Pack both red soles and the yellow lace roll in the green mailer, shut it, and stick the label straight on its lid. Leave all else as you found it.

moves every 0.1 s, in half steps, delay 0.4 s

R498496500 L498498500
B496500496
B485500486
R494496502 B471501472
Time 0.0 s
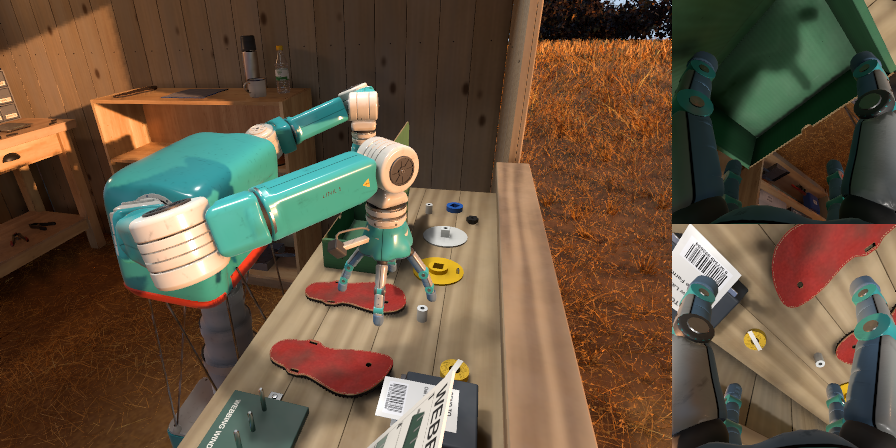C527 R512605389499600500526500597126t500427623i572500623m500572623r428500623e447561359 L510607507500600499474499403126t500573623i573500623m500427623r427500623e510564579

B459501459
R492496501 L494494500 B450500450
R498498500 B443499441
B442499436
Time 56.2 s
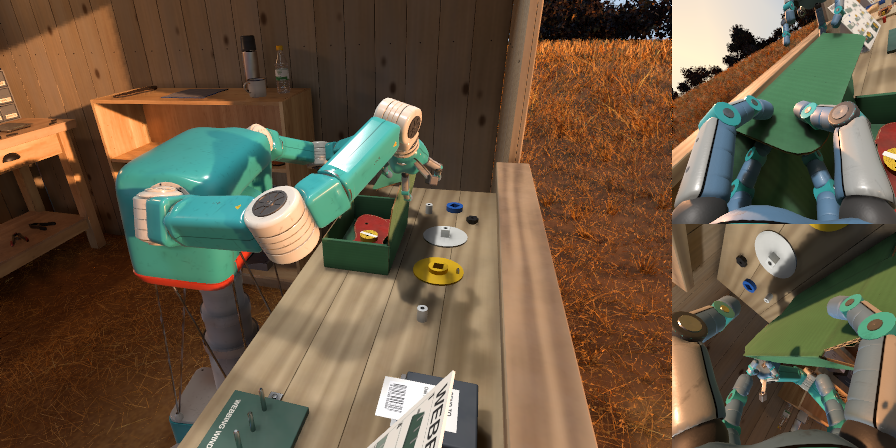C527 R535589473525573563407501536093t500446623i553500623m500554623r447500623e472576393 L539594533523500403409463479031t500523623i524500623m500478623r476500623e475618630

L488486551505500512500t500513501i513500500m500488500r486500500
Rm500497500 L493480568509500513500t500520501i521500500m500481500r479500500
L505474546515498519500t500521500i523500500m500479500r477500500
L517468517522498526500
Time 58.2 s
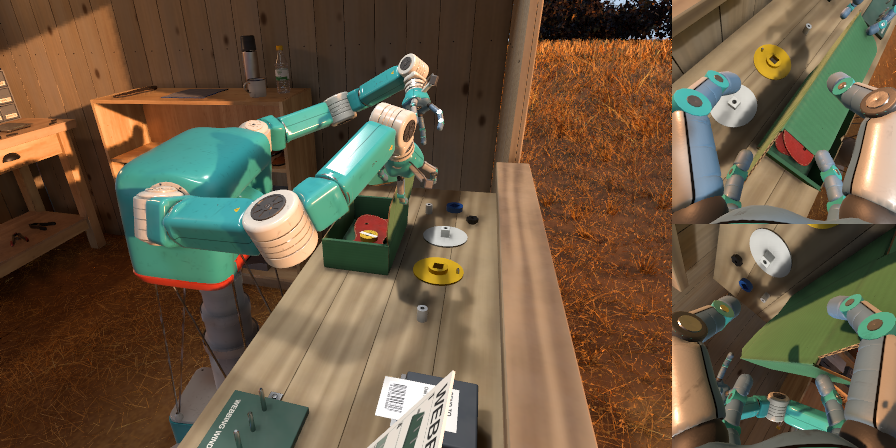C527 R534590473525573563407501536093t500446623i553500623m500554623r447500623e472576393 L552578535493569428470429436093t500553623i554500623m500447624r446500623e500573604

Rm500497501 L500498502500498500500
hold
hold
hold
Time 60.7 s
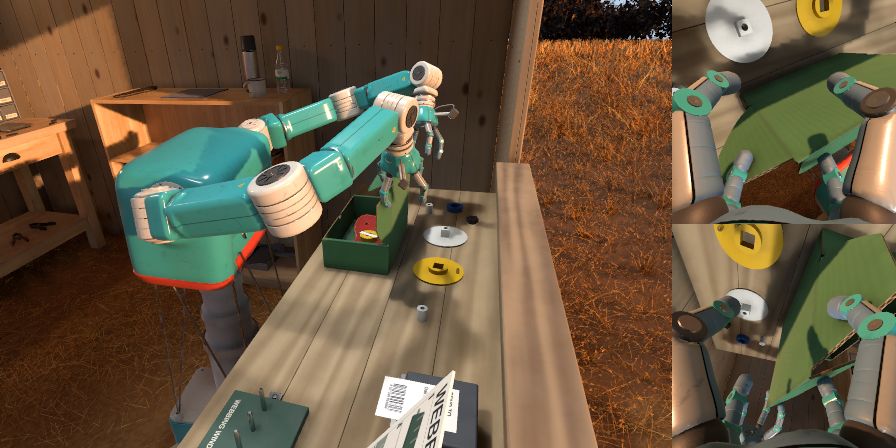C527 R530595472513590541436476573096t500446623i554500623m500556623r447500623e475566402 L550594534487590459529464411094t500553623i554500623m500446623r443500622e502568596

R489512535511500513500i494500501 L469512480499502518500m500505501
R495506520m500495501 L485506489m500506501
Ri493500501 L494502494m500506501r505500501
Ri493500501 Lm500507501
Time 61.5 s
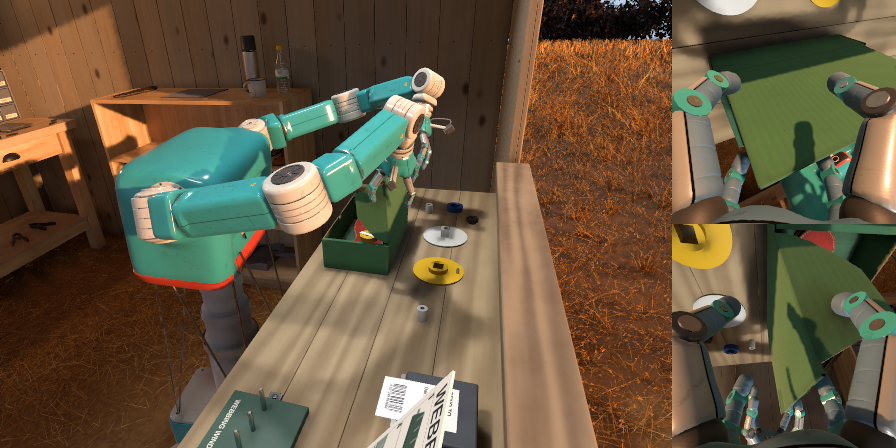C527 R527598481497588547450458576092t500446623i557500623m500552623r447500623e478569407 L542596529470588464543479412096t500553623i554500623m500444623r448500624e504570592

R487508509500496498500i492500501m500497500 L484508497498506498500m500508501r502500501
R471518518500486496500 L466518499498514496500
R460526523496480496500i492500501m500497500e498508494 L454526501498520494500
R458528525494480494500i492500500e500504498 L450530500499522492500r503500500
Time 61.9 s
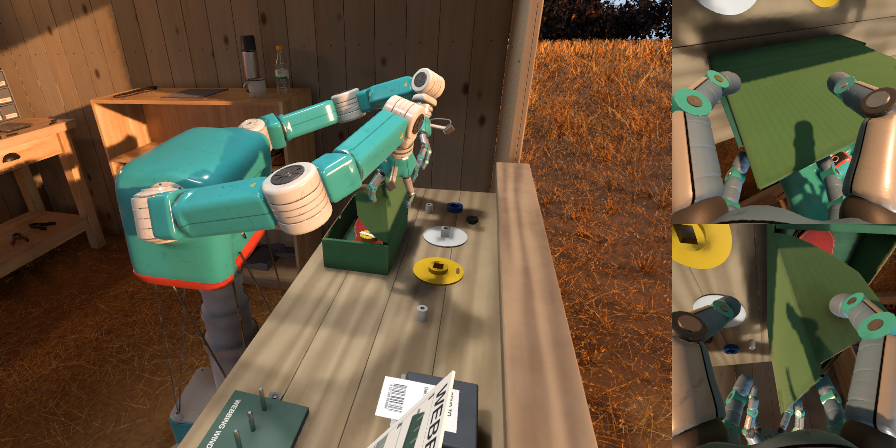C527 R526598481497588547450458576093t500446623i555500623m500553624r447500623e478569407 L541596529470588464543479412095t500554623i554500623m500445623r448500623e504570592

R458530525491478489500i492500500e500502500 L452532502499522488500m500509501
R458534525489478487500 L452534502501522484500m500510501
R460532523485482483500i493500501 L454534503502520478500m500511501r504500500
R462530521482486477500 L458532505500516470500r504500500
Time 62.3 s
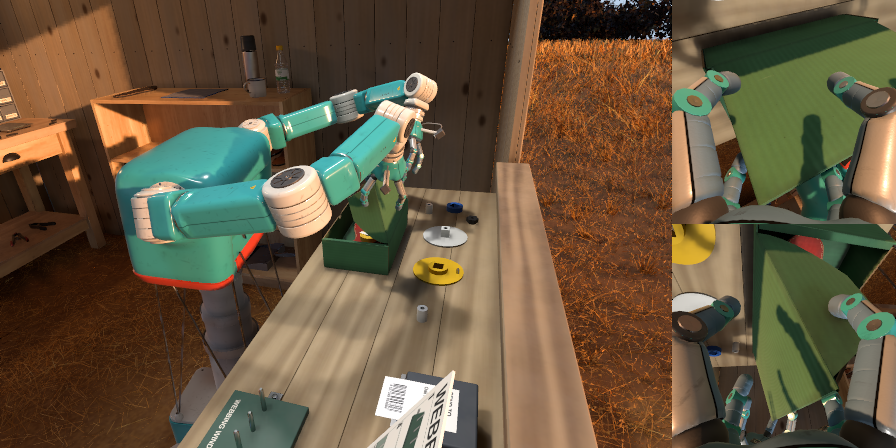C527 R519602485494590544439462570094t500446623i554500623m500554623r447500623e478570406 L533601530469590469530478407096t500554623i554500623m500444623r445500623e502572598

R466530520480488472500 L462532505497514466500m500512501
R468530520480490470500 L464530503497512466500
R471526518482492469500 L466528503495508464500
R473524516484494469500m500499500 L470526502493508463500m500511501e473498542
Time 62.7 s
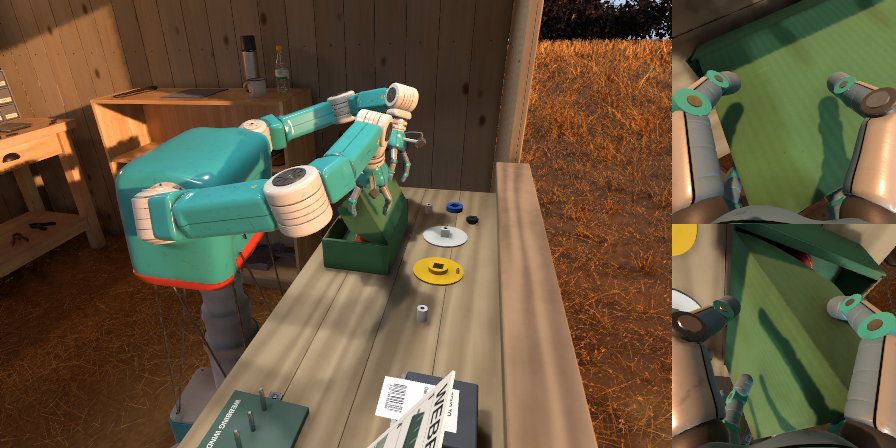C527 R510610488500594533426478564093t500446623i553500623m500553623r447500623e478569407 L524608532480595475512477404096t500553623i554500623m500444623r447500623e499573607

R475526514484494467500 L472526502493508465500m500512501e473498540
R475528512484494467500 L472526502491506465500r501500501
R477526512486494477500m500500501 L474526504494508473500r500500501
R477524510489494489500e506494527 L476524504501508484500m500513501
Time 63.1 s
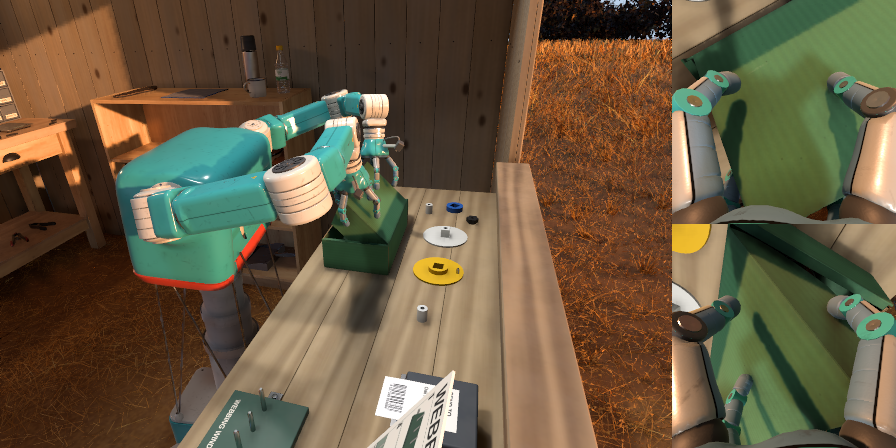C527 R505616491519596520420504560091t500446623i554500623m500552623r446500623e478565410 L518615533505596473499473404095t500554623i554500623m500445623r448500623e493573616

R484520505489492507500i492500500m500499500e505496520 L484520505512508499500r501500500
R488514501490492525500e507510513 L490514503523508514500
R492512499489494535500r502500501e509514515 L494512504529508520500
R492516499489496537500r504500501e511518519 L494514504530506522500t500497501
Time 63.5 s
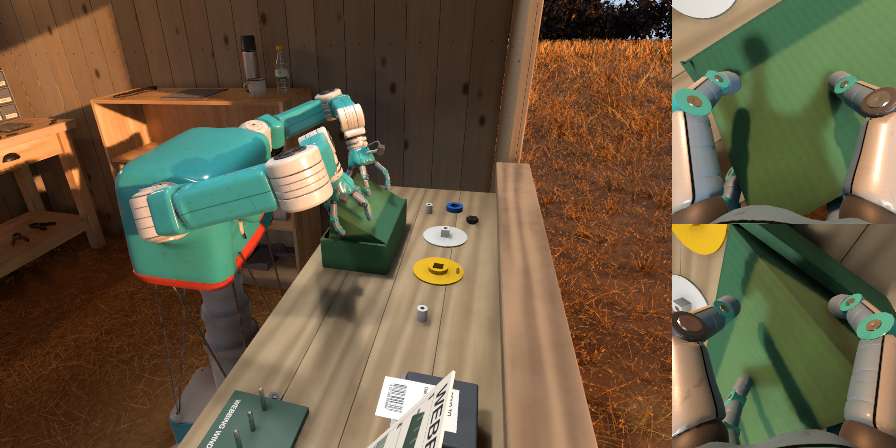C527 R501622493536593511421524556094t500446623i554500624m500554624r445500623e479563415 L514621534522593470491471405095t500555623i554500623m500446624r446500624e489574622

R492518499490496533500 L494516506531506520500t500495501m500508499r504500500
R492520499490496529500i497500500m500494500r507500501 L496518504529506516500r505500500
R494516500490496521500i499500500m500492500r508500501 L496516504521504512500t500492501m500504499r508500500
R498510498t500498500i504500500r507500501 Lt500493501i502500500m500500499r508500500
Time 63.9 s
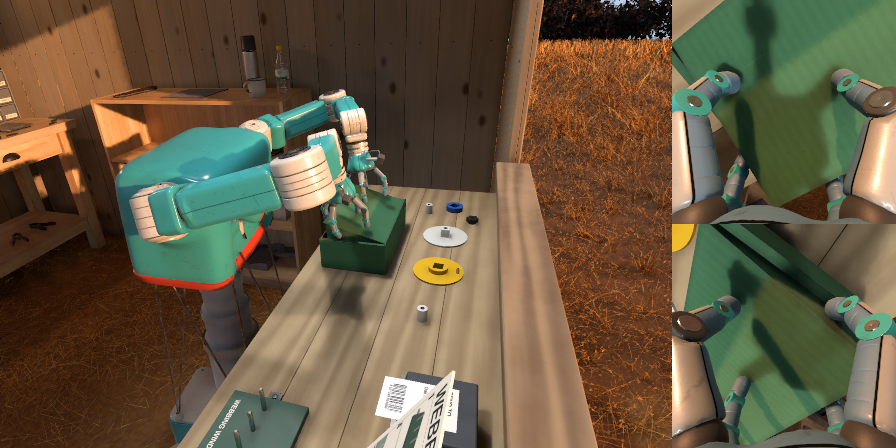C527 R498625492515599505415510552097t500446623i550500623m500557623r442500623e480565418 L512624536509599486490487401094t500558623i554500623m500450624r444500623e494574615

R498498500i507500500m500496500 L498498500m500496500r505500500
R498486500t500499500m500501500r503500500 L498486500t500497500i501500500r500500501
R498466500t500497500i508500500m500506500r499500501 L500466500t500502500i504500500m500491500r495500500
R498450500r495500500 L498450500t500505500i503500500m500491500r494500500
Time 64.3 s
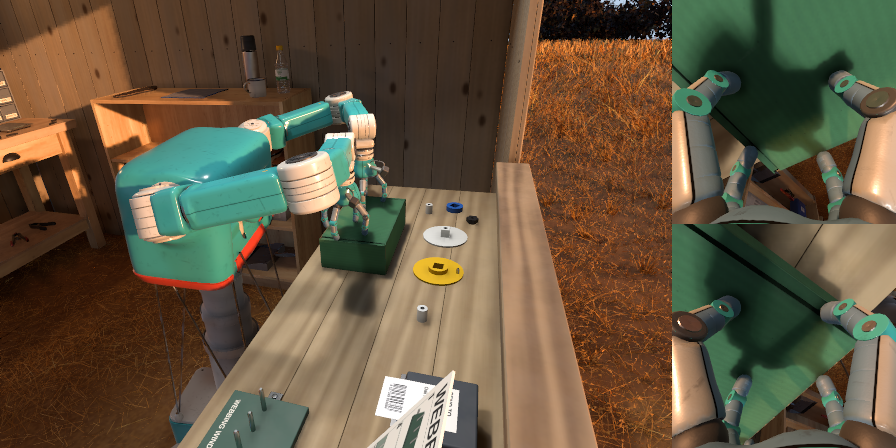C527 R497628492500600500413500550093t500446623i547500623m500552623r446500623e482568421 L511627537501600499488499401085t500553624i554500623m500454623r447500623e498574609

R498460500 L496458500t500506500
hold
R500496500
Rr499500500 L500498500m500499500
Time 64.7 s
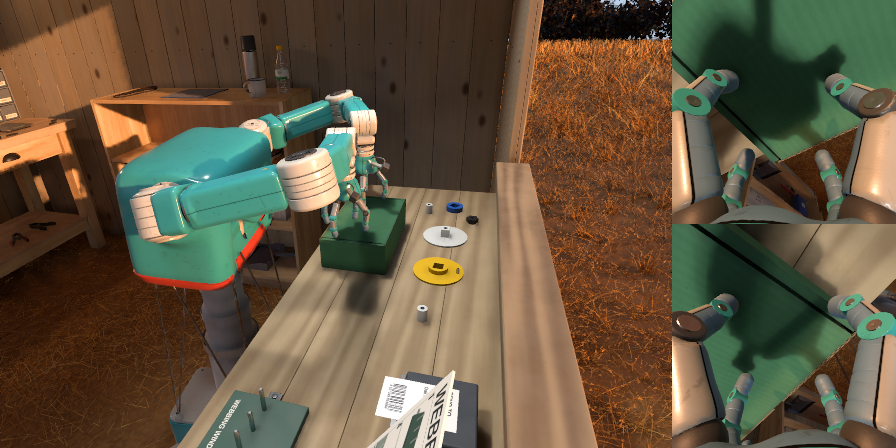C527 R497622492500600500413500549099t500443623i556500623m500556623r446500624e481565421 L511621537500600500488500401094t500554624i557500623m500446623r445500623e498572608

hold
Rt500499500i504500500m500502500r495500500
Rt500494501i511500498m500506501r488500498
Rt500489501i523500494m500511501r477500495
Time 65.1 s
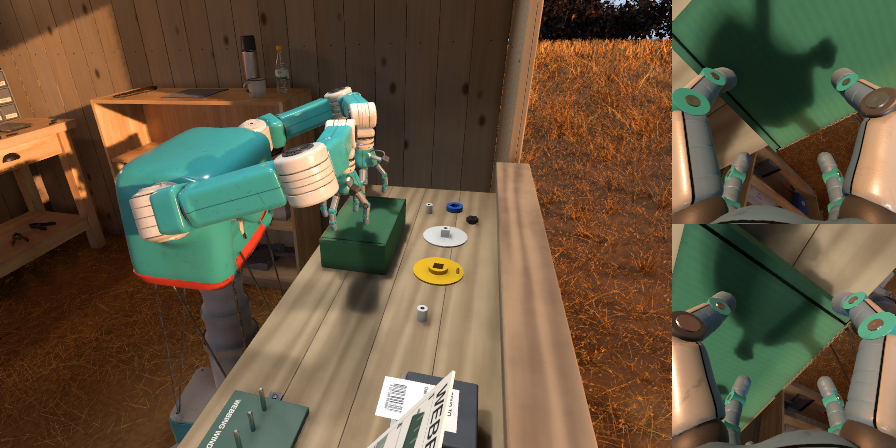C527 R497620492500600500413500549101t500442623i557500623m500557623r443500624e481564421 L511619537500600500487500401101t500557624i557500623m500443623r442500623e498571608

Rt500488500i532500488m500512500r470500489
Rt500491499m500509499r477500489
Ri514500492r486500491
Ri507500495m500502500r492500494
Rr496500497
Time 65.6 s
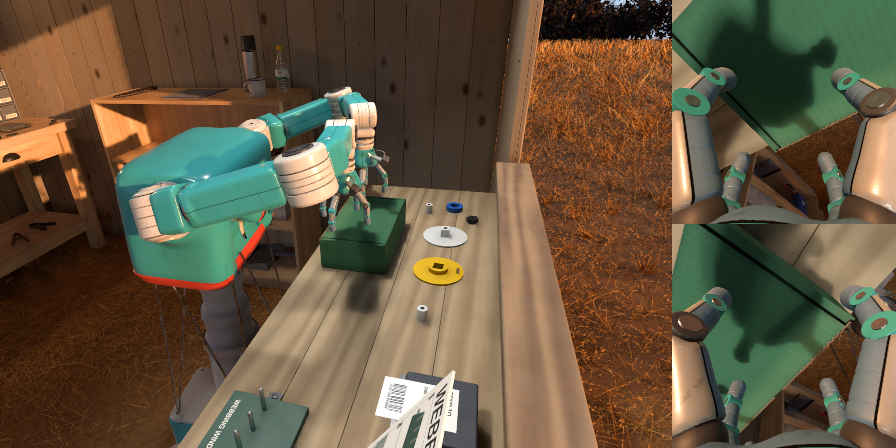C527 R497620492500600500413500550119t500434624i574500621m500566624r426500621e481564421 L511619537500600500487500401101t500557624i557500623m500443623r442500623e498571608

Rt500502500m500497500r496500497 Lt500498500i499500500m500501500r502500500
R498496476498500498500t500511500m500489500 L512498507500490500500t500490500i491500500m500510500r510500500
R496494440496498494500t500512500m500488500 L529498516500480500500t500488500i489500500m500512500r512500500
R495492411493496491500t500511500m500489500e473486426 L541498521500472500500i489500500m500512500r512500500
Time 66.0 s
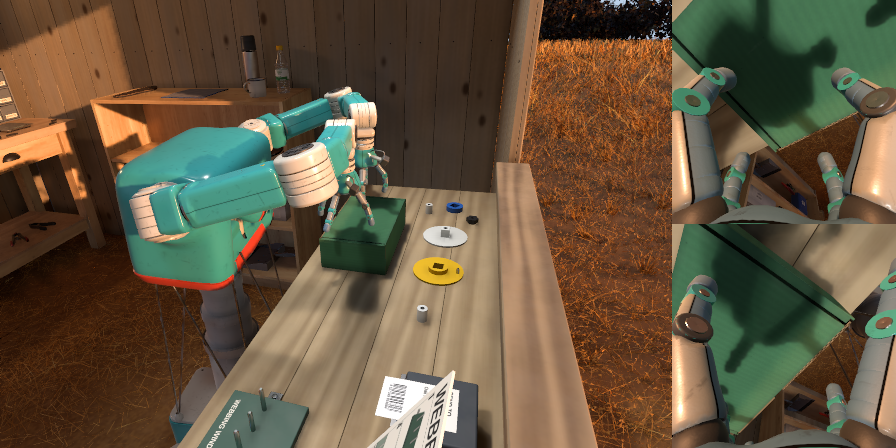C527 R497620492500600500413500550126t500427623i594500610m500573623r406500610e481564421 L511619537500600500487500401101t500557624i557500623m500443623r442500623e498571608

R493490399491494491500t500508500m500489500e466484421 L544496523500468500500t500495499i489500500m500512500r512500500
R494490395491494489500t500506500m500489500e458490415 L546496525500468498500t500497500i488500500m500512500r512500500
R496490393491496489500t500505500m500489500e452492414 L548498526500466498500t500496500i488500500m500512500r512500500
R496492393491496489500t500505500m500489500e446494418 L548498524500466500500t500492500i489500500m500505500r505500500
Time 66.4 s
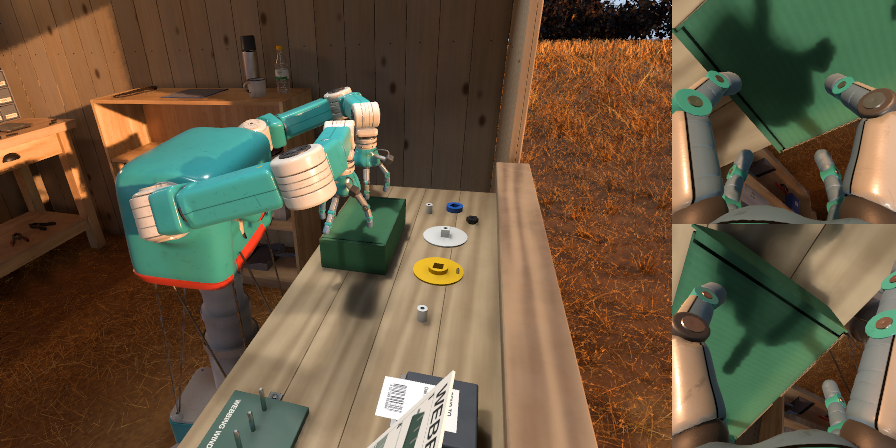C527 R497620483503600498413504549110t500438623i595500610m500562623r403500608e478563411 L516619539500600500497500400082t500548624i549500623m500452623r452500623e497571609

R494492395491494487500t500507500m500488500e440498419 L548498524500468500500t500488500i494500500m500506500r505500500
R492494395491494485500t500508500m500488500e432498423 L544498523502470500500t500498499i497500499m500504499r504500499
R494496395491496483500t500508500m500488500 L541496521502472498500t500495498i490500497m500512497r512500497
R494498395491496483500t500508500m500488500 L527498514500480498500t500498500i499500500m500501500r501500500
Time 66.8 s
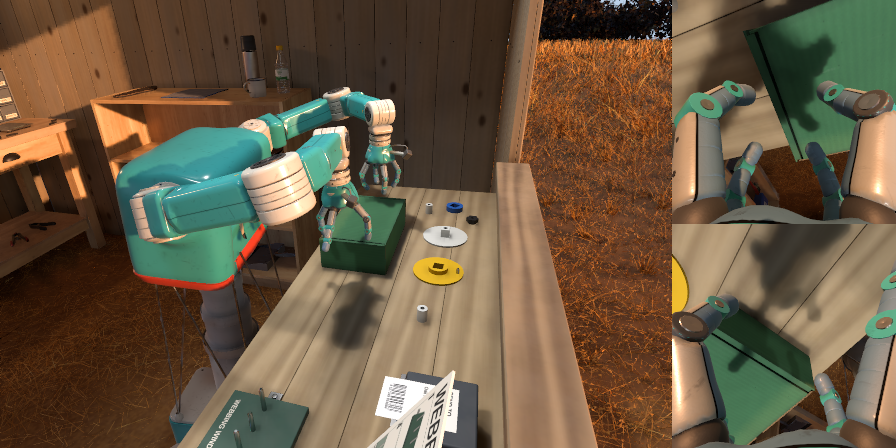C527 R497618459511599492412514545090t500446623i595500610m500549623r403500608e468561393 L527619544500600500523500403064t500542624i536500624m500465623r465500623e496571610

R494498395491494481500t500508500m500487500 Lt500493499i493500498m500506498r505500498
R492498395492494479500t500512500m500487500 Lt500501501i503500501m500496501r497500501
R490500395492494479500t500512500m500494500 Lt500499500i499500500m500500501r501500500
R492502395492494477500t500513500m500494500 L498496500t500499501i504500502m500496502r497500502
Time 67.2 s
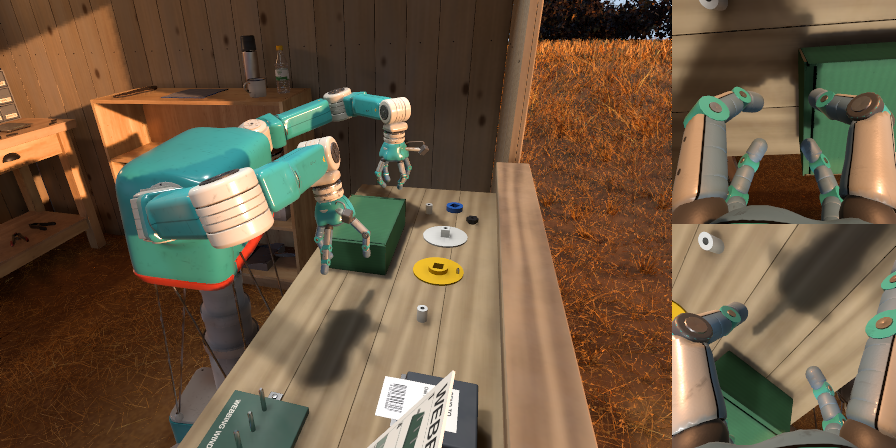C527 R496618436523596486412527540067t500455623i595500610m500536624r403500608e451561376 L536619549500600500544500410049t500535622i528500622m500472622r472500622e497572610

R492504395492496475500t500513500 Li503500501m500498501
R490504395490496473500t500503499m500493498r501500501
R490504395490494473500t500501499m500498499 Lr499500500
R492504395492494473500t500504499m500496499
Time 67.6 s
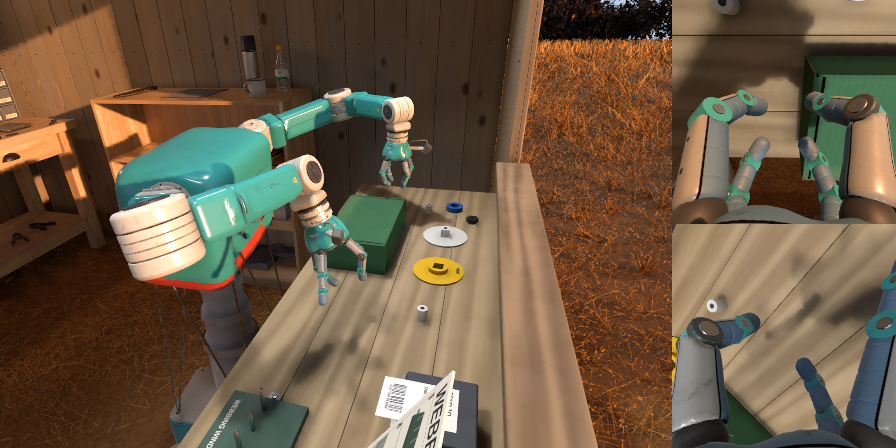C527 R495618412538591482416542534041t500469624i595500610m500524624r403500608e428564363 L537619549500600500545500411047t500532623i528500622m500471623r472500622e497572610

R492506393492494473500t500510497i499500500m500490496r503500503
R491506401492494473500t500514495i497500503m500483492r505500504
R491504409494496475500t500500501i503500497m500504501r499500499
R494502439495496484500i503500497
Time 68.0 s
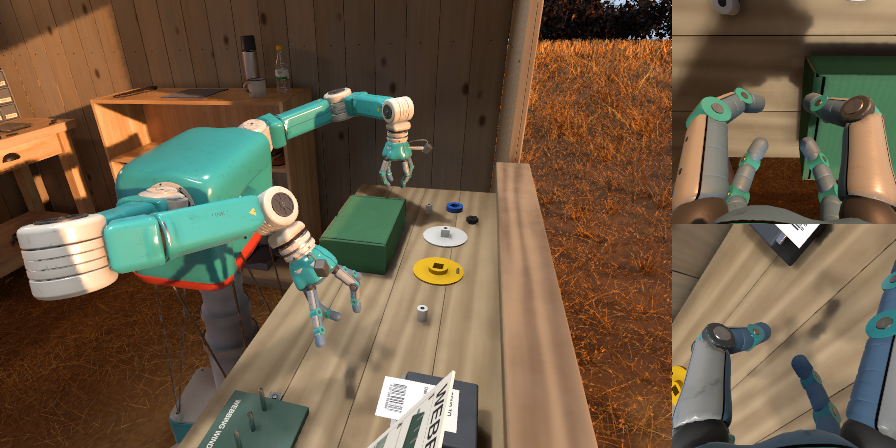C527 R494619389556580478425560527029t500476623i595500610m500519623r404500609e402564361 L537619549500600500545500411047t500530623i530500623m500470623r470500623e497572610

R498498476i504500497
hold
Rm500502501
R500498502
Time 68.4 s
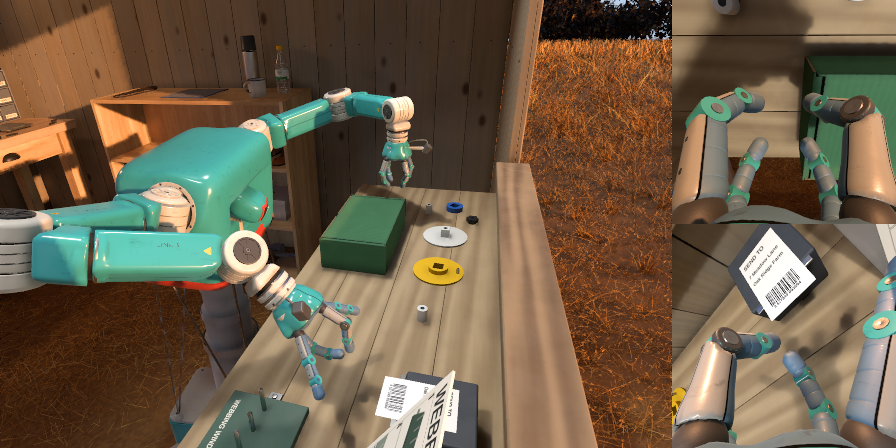C527 R493621368571567477436574521013t500484621i594500611m500512620r406500611e388562363 L537619549500600500545500411047t500530623i531500623m500470623r470500623e497572610

R510508499
R527520494500502500500
R535528493
R537530491
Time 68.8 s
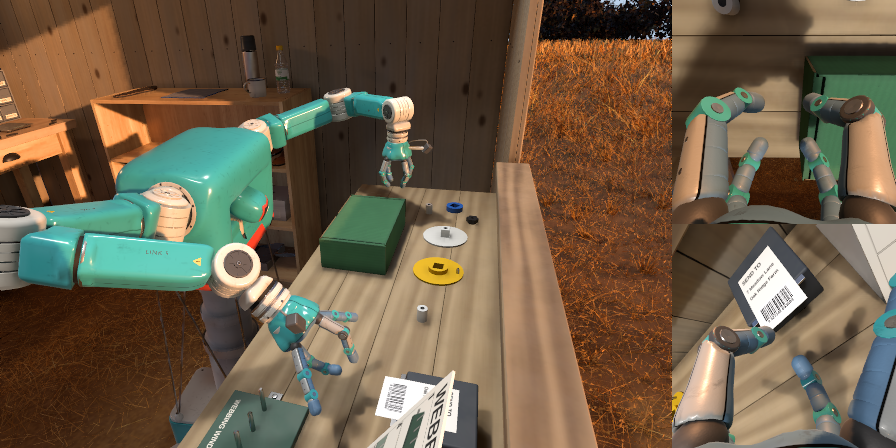C527 R493621366572566477437575520025t500480623i596500608m500520623r404500609e388562364 L537619549500600500545500411047t500530623i531500623m500470623r469500623e497572610

R535530491
R535530491500502498500
R533522490
R529512490
